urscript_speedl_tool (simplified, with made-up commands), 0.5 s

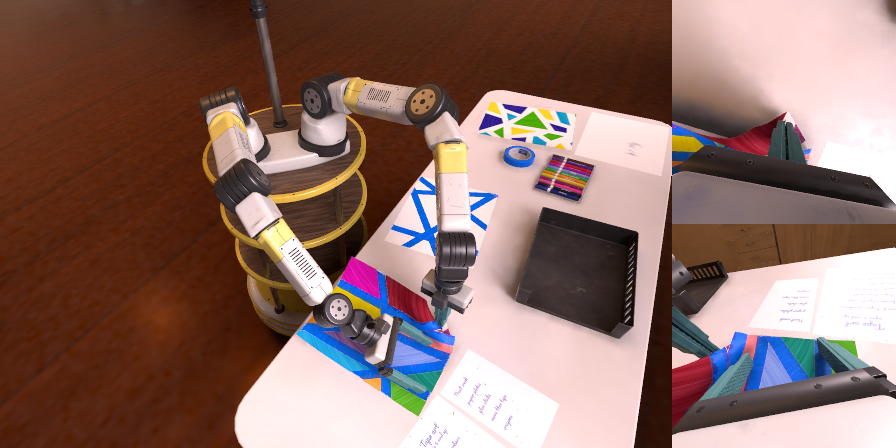R 143 911 431, 78 58 -23, -28 0 -96, 110. L 205 899 542, 0 100 -3, 78 -2 -63, 1. Camera 929, -5 70 71, 100 7 0

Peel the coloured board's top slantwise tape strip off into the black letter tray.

right: speedl(in_tool([0.000, 0.000, 0.000, 0.00, 0.00, 0.00]), a=5)
right: rq_move(0)
left: speedl(in_tool([0.041, 0.067, 0.017, -0.03, 0.04, -0.05]), a=5)
left: rq_move(254)
